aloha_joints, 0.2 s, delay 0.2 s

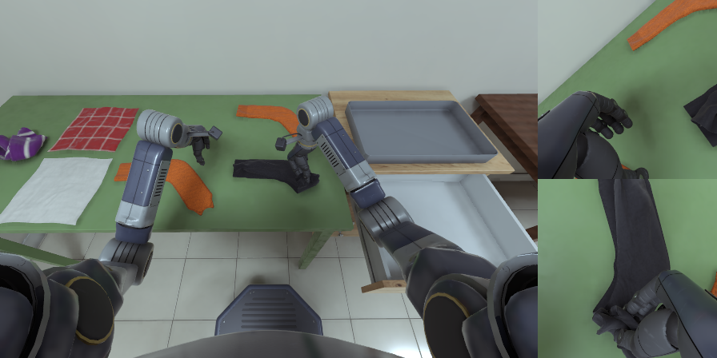R joints 11 47 -42 73 31 -108 -5, 485 -116 848, -48 -34 -81, 65 48 -59, 4, tips 14 35 125, 19 53 126, 4 55 125, -13 50 122, -29 88 110. L joints 34 36 -43 100 17 -89 16, 545 209 903, 0 0 -100, -100 0 0, 53, tips 15 -13 125, 21 -81 126, 4 -81 125, -13 -81 122, -27 -83 109. Torso joints 563. Base. Head 0 56. Camera 105 0 1412, 56 0 -83, 0 -100 0
[0.601, 0.622, -0.754, 1.740, 0.295, -1.546, 0.284, 0.55, 0.015, -0.013, 0.125, 0.021, -0.081, 0.126, 0.004, -0.081, 0.125, -0.013, -0.081, 0.122, -0.027, -0.083, 0.109, 0.195, 0.823, -0.725, 1.282, 0.544, -1.890, -0.083, 0.04, 0.014, 0.035, 0.125, 0.019, 0.053, 0.126, 0.004, 0.055, 0.125, -0.013, 0.050, 0.122, -0.029, 0.088, 0.110, 0.563, 0.000, 0.000, 0.000, -0.001, 0.978]

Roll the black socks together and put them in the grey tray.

[0.601, 0.622, -0.754, 1.741, 0.296, -1.546, 0.284, 0.55, 0.015, -0.013, 0.125, 0.021, -0.080, 0.125, 0.004, -0.081, 0.125, -0.013, -0.081, 0.122, -0.027, -0.083, 0.109, 0.024, 0.983, -0.729, 0.895, 0.575, -1.901, -0.104, 0.00, 0.019, 0.072, 0.108, 0.019, 0.035, 0.118, 0.004, 0.046, 0.121, -0.013, 0.047, 0.122, -0.028, 0.088, 0.109, 0.563, 0.000, 0.000, 0.000, -0.001, 0.978]
